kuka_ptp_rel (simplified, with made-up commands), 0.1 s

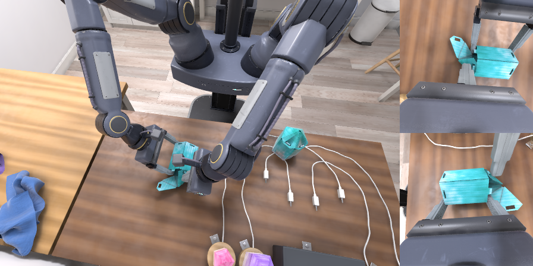R joints 10 47 6 89 15 48 72, 518 -116 41, -2 59 -81, 100 3 0, 93. L joints -20 60 -8 69 21 50 94, 584 -53 67, 2 -50 -87, -100 -4 0, 0. Torso joints 461. Base. Camera 730 32 642, -46 -11 -88, -20 98 -2

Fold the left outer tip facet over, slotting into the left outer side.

R: GRIP(87.5)
L: PTP_REL {A1 0.03, A2 -0.19, A3 0.01, A4 0.29, A5 0.01, A6 -0.09, A7 -0.08}
